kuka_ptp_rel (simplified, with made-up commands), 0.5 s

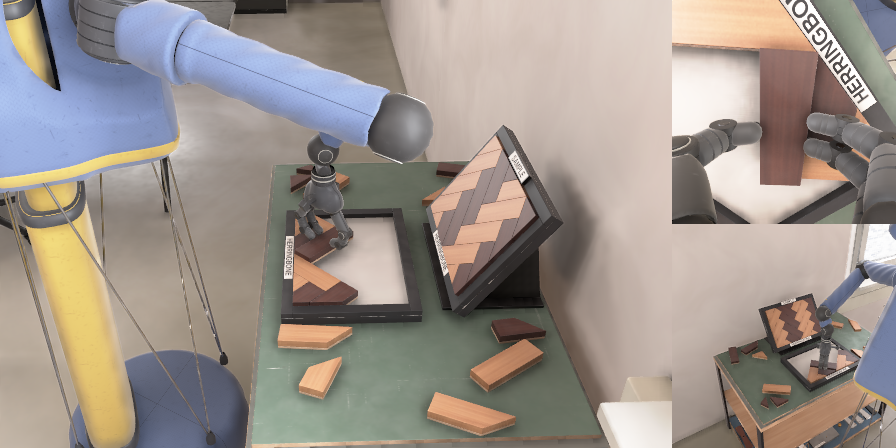R joints 75 43 -112 124 -69 -27 52, 493 -189 69, 0 0 -100, -45 89 0, 45, tips 0 -35 159, 15 33 160, -15 33 160. Torso joints 845. Base. Camera 19 -1576 1094, 28 78 -55, 94 -34 0

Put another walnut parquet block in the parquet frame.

PTP_REL {A1 -1.00, A2 -0.18, A3 -0.17, A4 -0.95, A5 0.79, A6 -0.72, A7 -0.94}
GRIP(30.4)
